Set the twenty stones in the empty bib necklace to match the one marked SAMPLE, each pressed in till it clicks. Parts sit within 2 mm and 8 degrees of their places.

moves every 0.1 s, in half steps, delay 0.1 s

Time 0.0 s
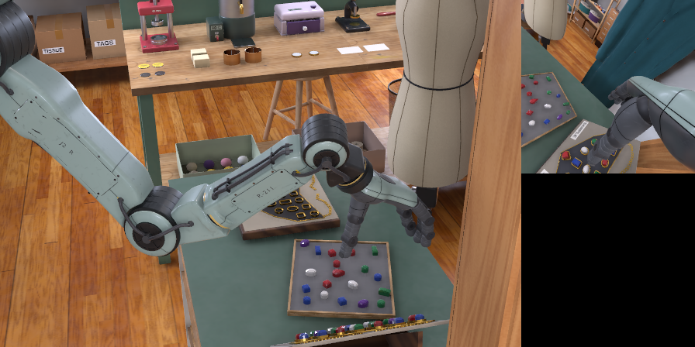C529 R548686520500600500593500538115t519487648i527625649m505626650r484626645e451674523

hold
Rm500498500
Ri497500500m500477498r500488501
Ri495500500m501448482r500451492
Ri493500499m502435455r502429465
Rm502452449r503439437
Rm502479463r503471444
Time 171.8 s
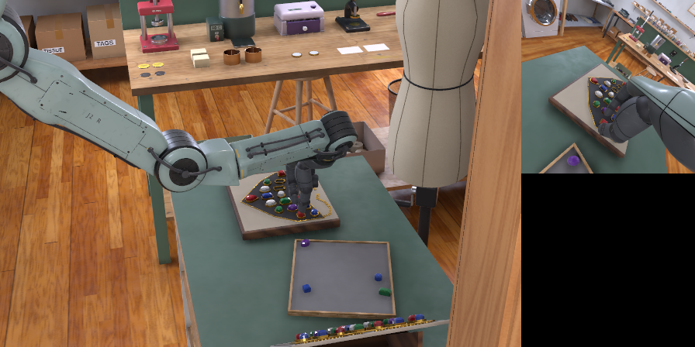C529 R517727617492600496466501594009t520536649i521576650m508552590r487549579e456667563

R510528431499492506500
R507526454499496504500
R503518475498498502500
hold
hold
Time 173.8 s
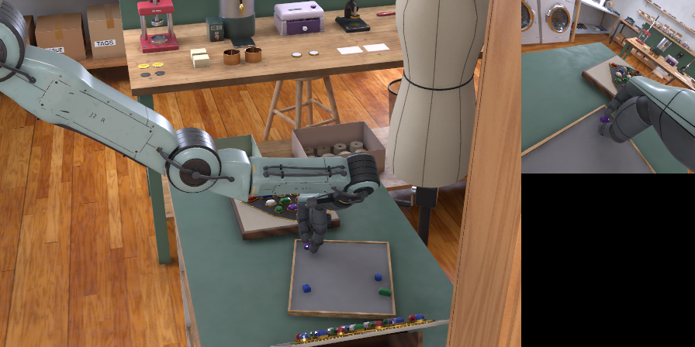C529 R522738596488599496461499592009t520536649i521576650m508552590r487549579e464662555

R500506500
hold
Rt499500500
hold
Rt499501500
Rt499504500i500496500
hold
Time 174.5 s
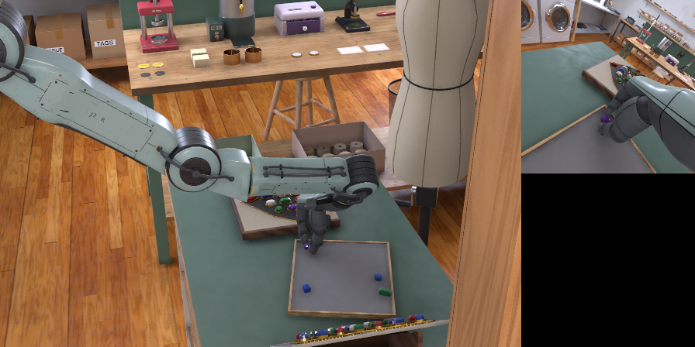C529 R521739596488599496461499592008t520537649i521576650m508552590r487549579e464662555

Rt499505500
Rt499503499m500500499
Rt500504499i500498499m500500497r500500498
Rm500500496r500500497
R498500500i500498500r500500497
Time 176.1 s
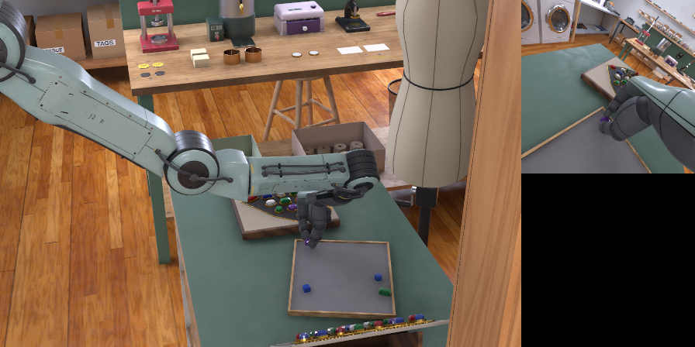C529 R521735597488599496461499592002t520541648i521571650m508553585r487549575e462664555

R485472577500510500500
R479482598500512500500
R477492607500514500500
R476496609502514500500
R478500611502514500500
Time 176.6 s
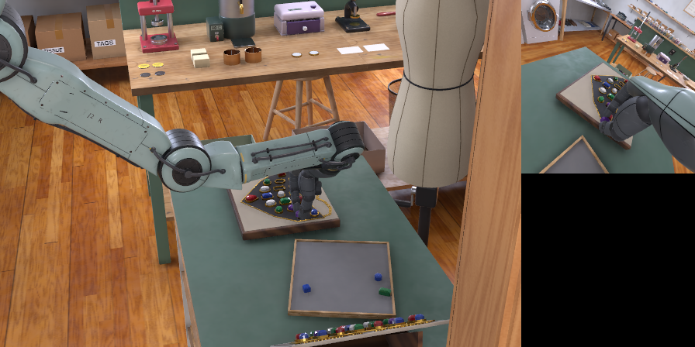C529 R517729618488599497470500595002t520541648i521571650m508553585r487549575e457666564

R478500609502516500500
R478500609502516500500
R478500609502514500500
R480500602502514500500
R483500587502512498500
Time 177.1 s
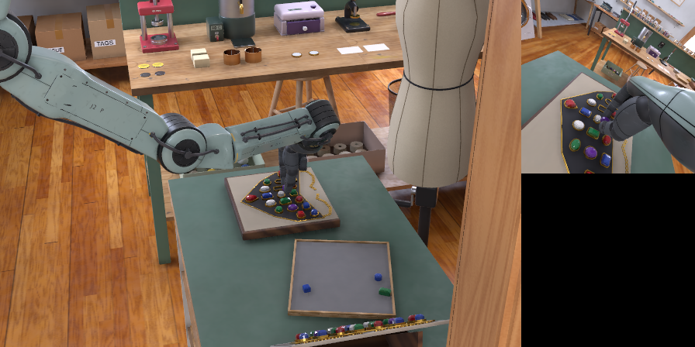C529 R510729649487599498483499599002t520541648i521571650m508553585r487549575e454663577

R489506564502508498500
R492510540502506500500
R498508519
hold
R502500500502500498500
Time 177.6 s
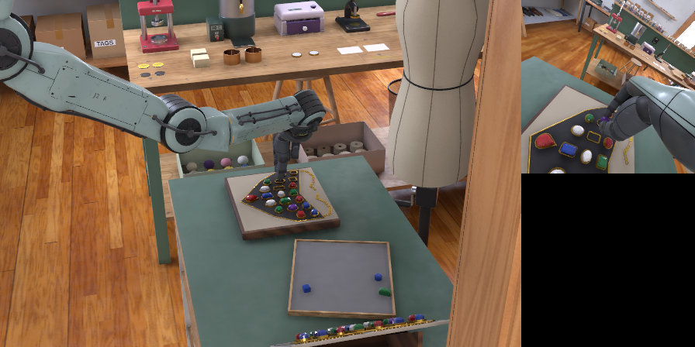C529 R507731664487599499490499599002t520541648i521571650m508553585r487549575e454658586

hold
hold
R498510498500498500500
R498516498
R500514500500498500500
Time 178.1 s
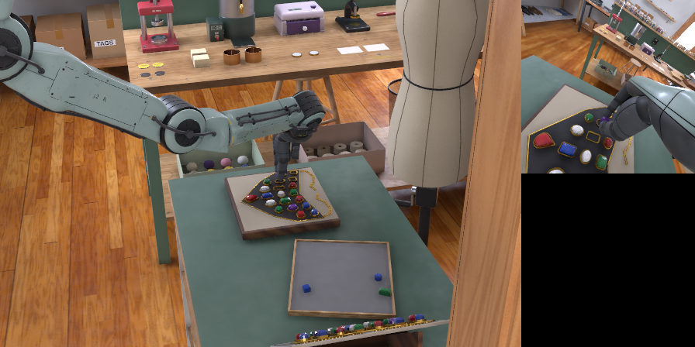C529 R507731664488599500489499599002t520541648i521571650m508553585r487549575e454658586

R502510500
R502506500
R500504500
hold
hold
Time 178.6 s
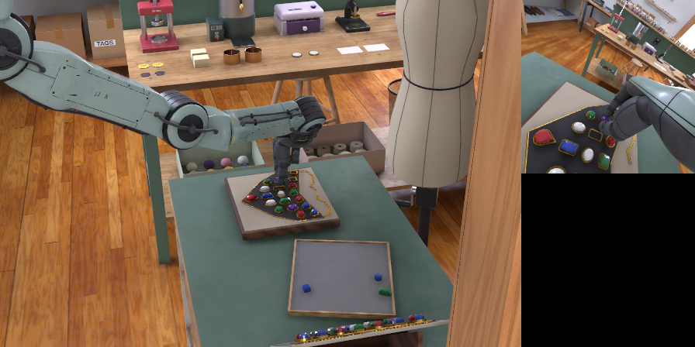C529 R507734664488599500488499599002t520541648i521571650m508553585r487549575e455656587

hold
R500502500t500501500
Rt501500500i500499500
Rt500499500i500501500
R500498500
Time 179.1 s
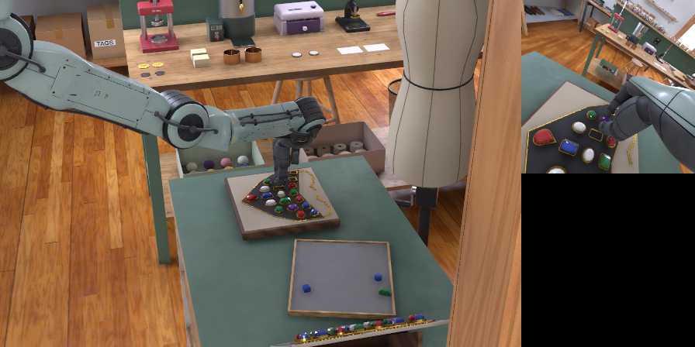C529 R507735664488599500488499599003t520540649i521571650m508553585r487549575e455656587

R500494500t500499500i500502500
R500488500t500498500i500502500
R500482498t499496500i499505500m500500502r500500502
R500478498500500498500m500500503r500500503
R501482487492498489500t500497500r500500504
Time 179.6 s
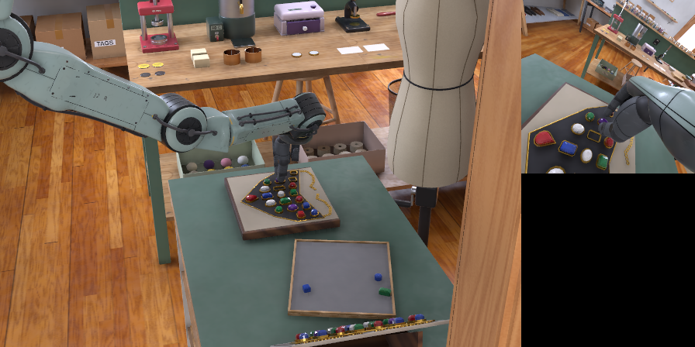C529 R507731664488599500489499599008t520537649i521575650m508553585r487549576e454657586

R503490477483498479500m500500502
R503496477483498477500t500499500m500500502
R500504488i500501500r500500501
R500512498
R502518500m500500501
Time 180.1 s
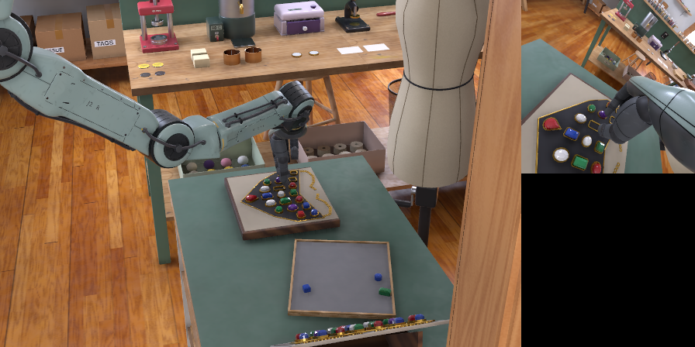C529 R508730659502599490488510599011t519535649i521577650m508553589r487549579e448665584

R502520500
R500528498i499502501
R501532496
R501532494i499505502
hold
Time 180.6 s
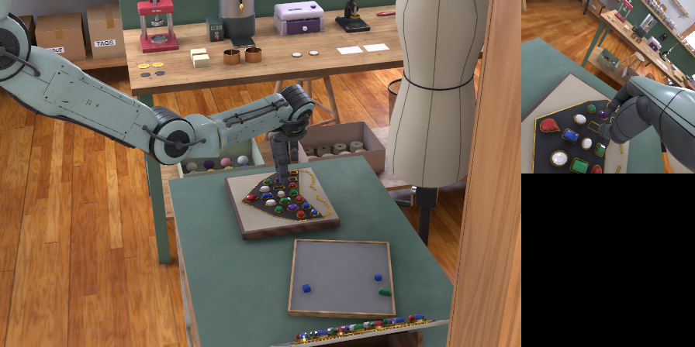C529 R508731661502600492487508599009t519535649i521573648m508552590r487549580e448664585

Ri498508503
hold
R500524492i498510503
R501508494
R501494496i498510502
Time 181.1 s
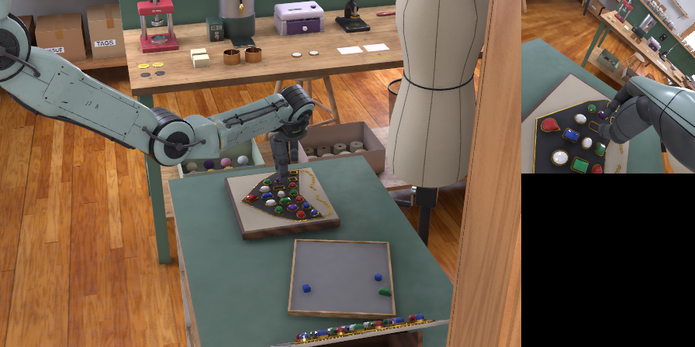C529 R508731660502600492487508599010t519535649i521575650m508553590r487549580e448664584

R502478498i498509501
R494470499498508498500i499505500
R481480496498524498500i500496499
R468494494500540500500i501494499
R462500494500550500500
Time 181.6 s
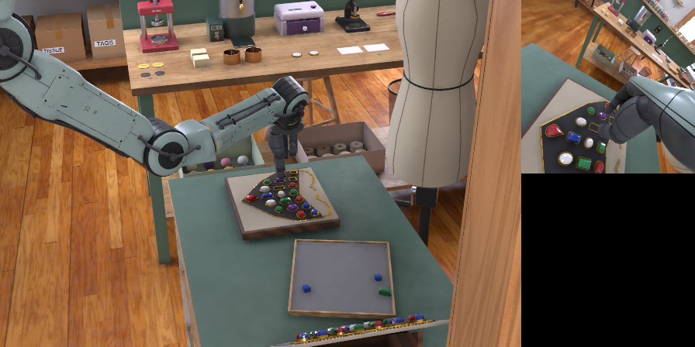C529 R506726659501599490500510599013t519535649i520582651m508553590r487549580e444669582

R460504494500552500500
R469506496500540500500
R481510498500524500500
R493512497498512500500
R498514498
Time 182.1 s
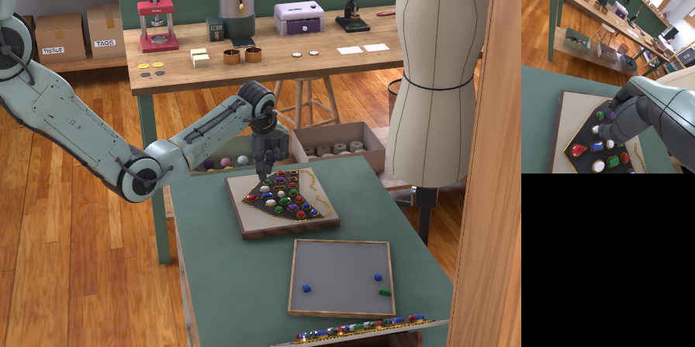C529 R498728658497600491535510593012t519535649i521578650m508553590r487549580e430680577

R500514502
R500516500
R498516500
R500518500
R498528498
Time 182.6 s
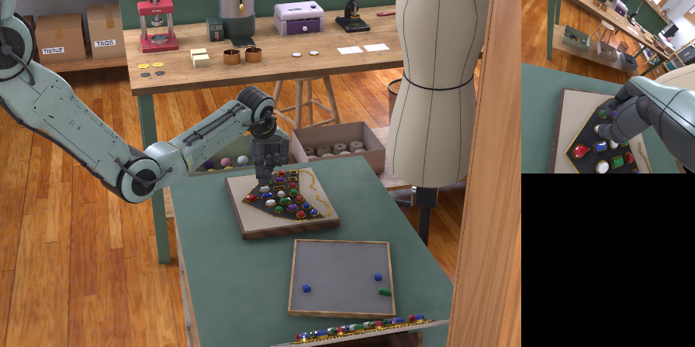C529 R498731658497600490536510593011t519535649i521577650m508553590r487549580e430681577

R497536496
R497536495
Ri499505501
Ri499506502
Ri499507502
R494528491i498508503
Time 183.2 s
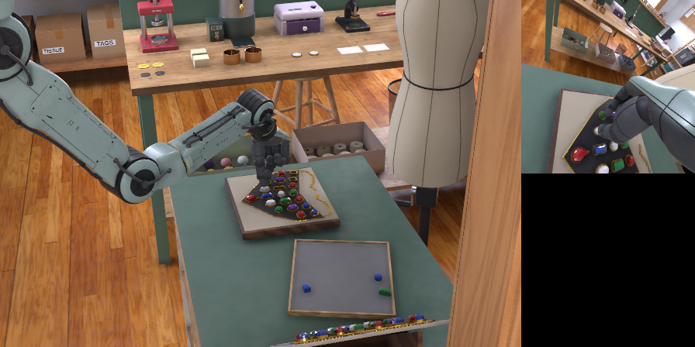C529 R498731659498600493536507593009t519535649i521573648m508553590r487549580e430681576

R494514491i498509503
R494498493i498509502
R497484496i499508501
R503474504i499506501
R513476516i500498500
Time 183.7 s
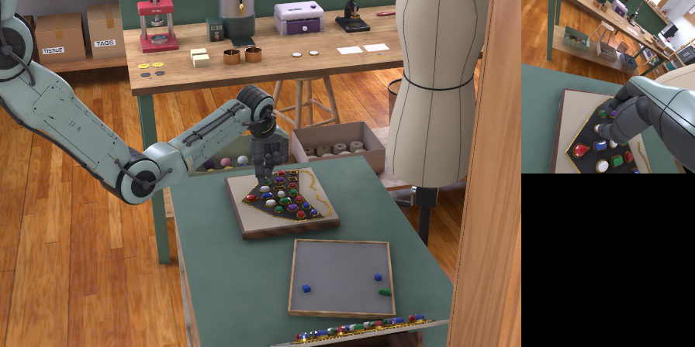C529 R498729658497599490536510593014t519535649i520583651m508553590r487549580e429681576

R526488527i501495499
R537496539
R539500543
R531506532i500499500
R518508517
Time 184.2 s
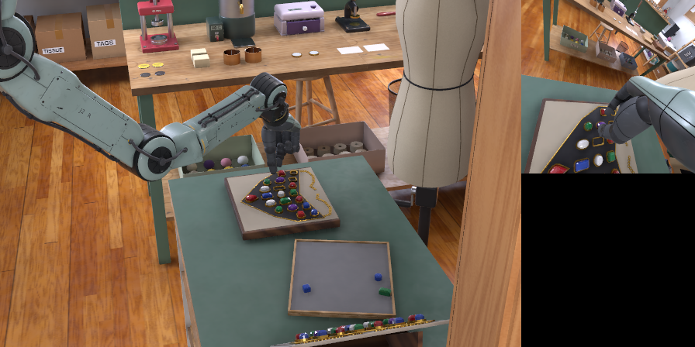C529 R506727667496599489535511593012t519535649i521579650m508553590r487549580e437673584

R506508507
R500512502
R500514500
R500516500
R500518498
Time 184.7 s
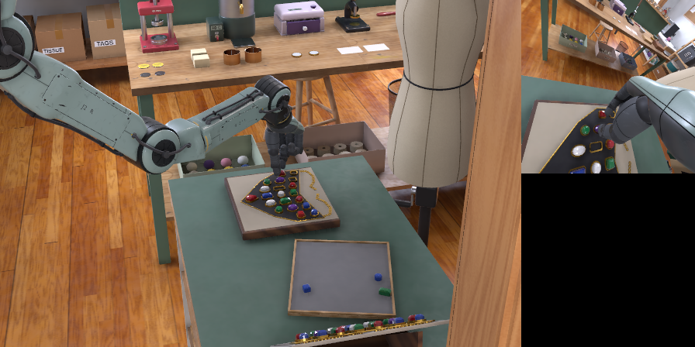C529 R507730668497599490536511593012t519535649i521578650m508553590r487549580e440670586

R500520498
R499528496
R499536496
R497536495
Ri499505501
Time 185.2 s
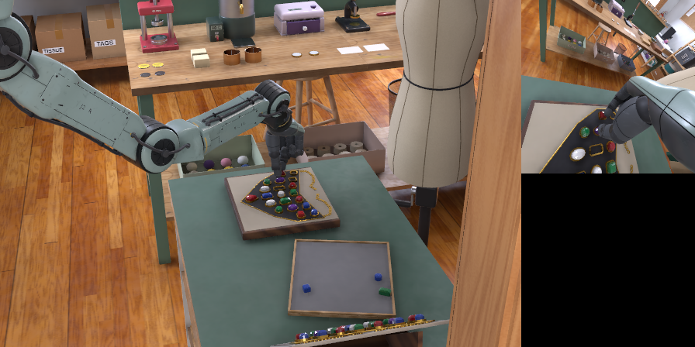C529 R508731669498600492536508593009t519535649i521574649m508553590r487549580e440669586

Ri499506502
R496534491495500503500i498507502
Ri498509502
R496528491t500501500i499505502
R496514491t500504499i499502501m500500499
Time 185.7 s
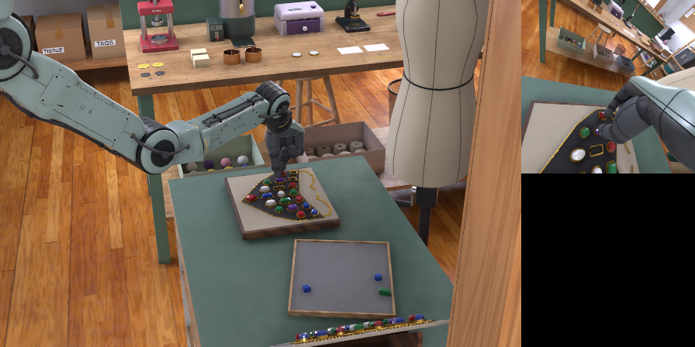C529 R508731669498600493536507593009t519535649i521574649m508553590r487549580e440670586

R496498493t501512497i501493498m500500497r500500497
R499482494t502519495i503484495m500499496r500500496
R502470489m500500496
R514474467500504500500t499491503i498508503m500500502r500500503
R528488439502506502500m500500503
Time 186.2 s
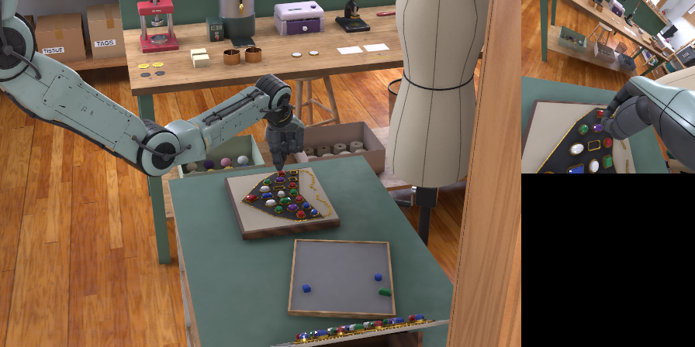C529 R508727667497600491536510593000t521549645i523564646m508552585r487549576e439671585

R541496414503510504500t499488503i498511503m500500503
R550500398505512503500m500500502r500500501
R551502391505512503500m500500501
R551502391505512503500
R549500392502512502500
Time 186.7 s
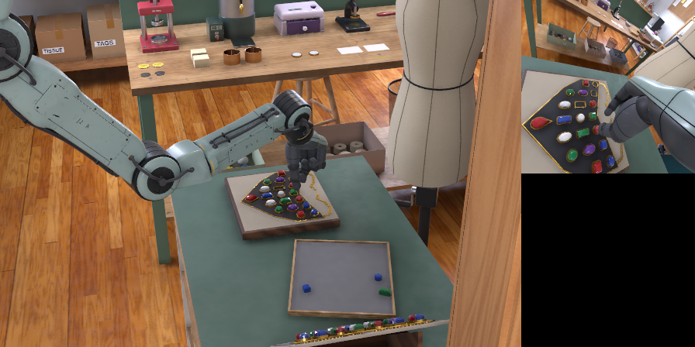C529 R520726641494600496545506589009t520537649i521576650m508552590r487549580e441676572

R551500391502512502500
R552500393504512501500
R551502391504512501500
R551502391504512501500
R552500393505512503500
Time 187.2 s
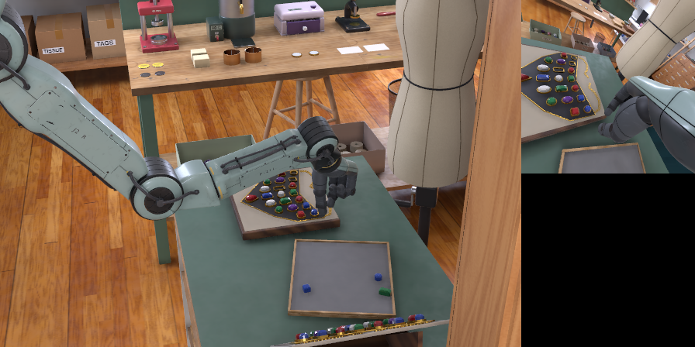C529 R534726611493600501555503583009t520536649i521576650m508552590r487549580e444679558

R552502393502512502500
R551504391502512502500
R549506392504512501500
R548510396504512499500
R544520407504510499500
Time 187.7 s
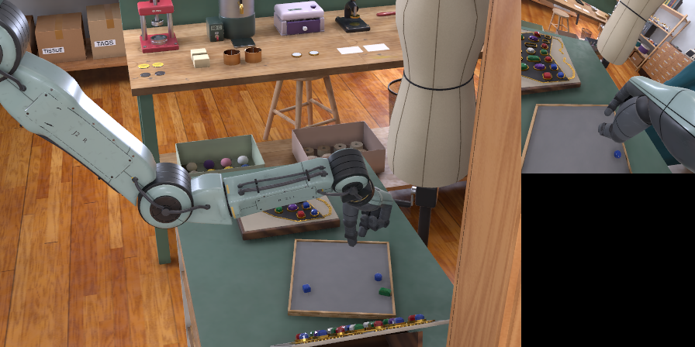C529 R548728582491599507564500577009t520536649i521576650m508552590r487549580e451675546

R537528423504508499500
R526528446502506500500
R514522469500504500500
R505512487
hold
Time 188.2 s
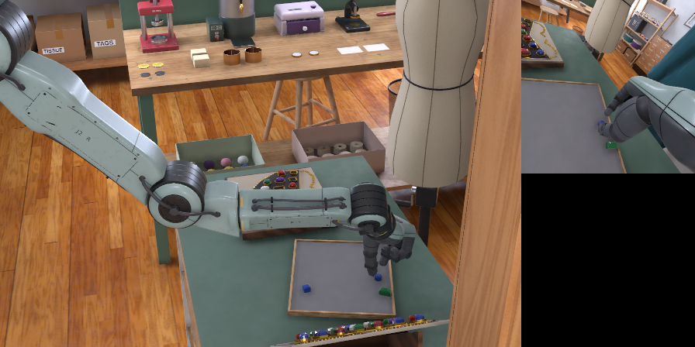C529 R556734566491599510569499573009t520536649i521576650m508552590r487549580e458670537

hold
R500508502
R502516502
R502520502
R500520500
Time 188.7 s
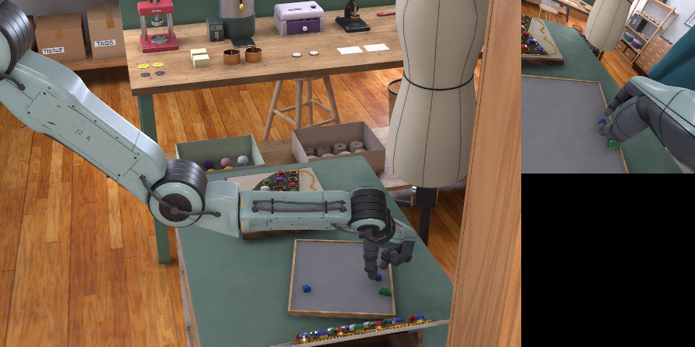C529 R556736566492599509569499573009t520536649i521576650m508552590r487549580e459669537

R500516500
R500512500500502498500
hold
hold
hold
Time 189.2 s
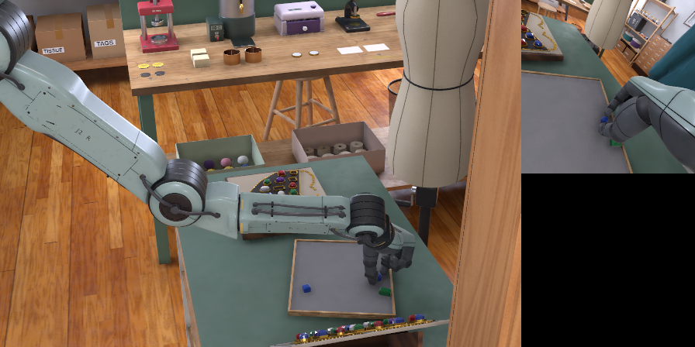C529 R556739566492599509569499572008t520537649i521576650m508552590r487549580e459669537

Rt500502500i500499500
Rt500505500i500496500
hold
Ri500496500
Rt500504499m500500498r500500498
Ri500498499m500500497r500500497
Rt500504499i500497499m500500496r500500496
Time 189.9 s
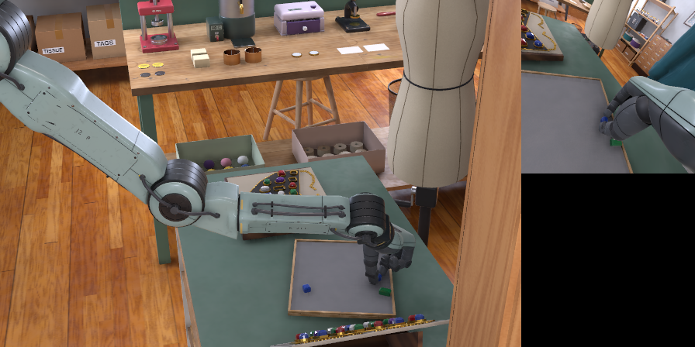C529 R556739566492599509569499572003t520540649i521572650m508552589r487549580e459669537

R500500502m500500497
R500496502m500500497r500500498
R500494500
R500490500
hold
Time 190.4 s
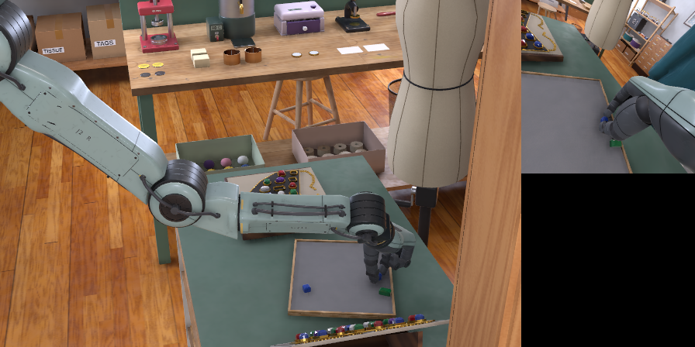C529 R556739566492599509569499572003t519541649i521572650m508553585r487549575e458669537

hold
hold
R500500500
R500498500
R500488500
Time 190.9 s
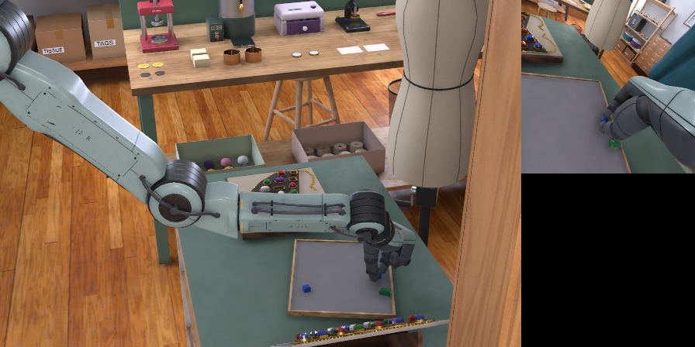C529 R556738566492599509569499572002t519541649i521572650m508553584r487549575e458669537

R497478505
R489478527
R480484553
R470492584
R463498606
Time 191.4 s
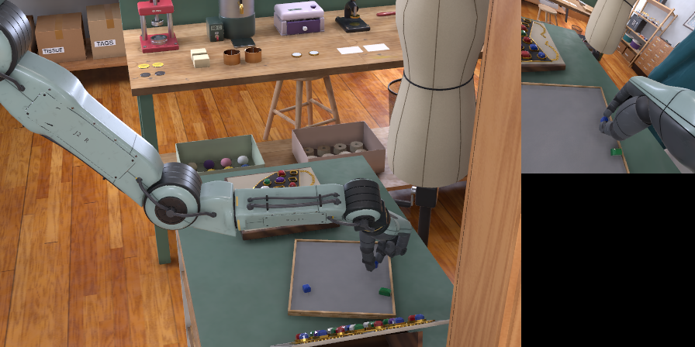C529 R554733572493599509569498572002t519541649i521572650m508553584r487549575e455672540

R458502613
R458498615
R460488612
R461480610
R459482610
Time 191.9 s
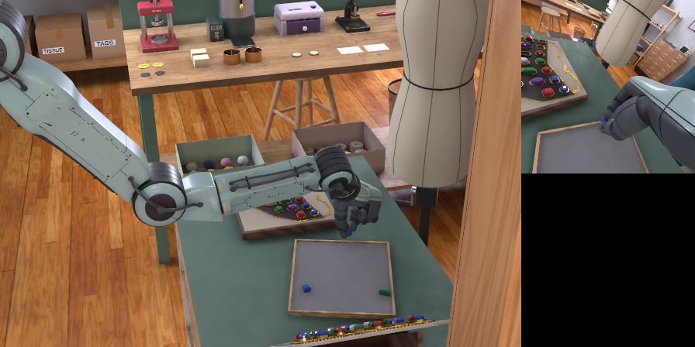C529 R543732603492599509569499572002t519541649i521572650m508553584r487549575e446678553

R458486611
R460492612
R460496612
R460500612
R460502612
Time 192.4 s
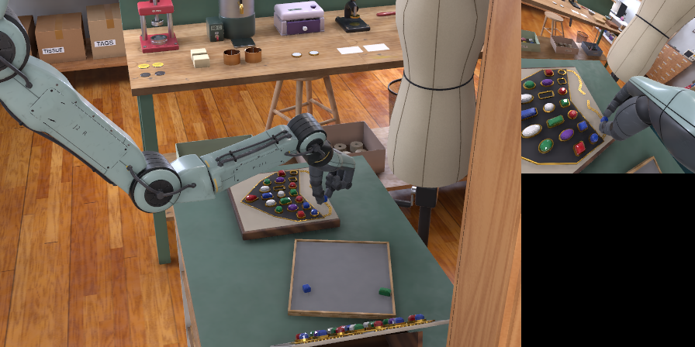C529 R532729633492599509569499572002t519541649i521572650m508553584r487549575e442678565

R460500612
R459498610
R462498604
R468500590
R476506564
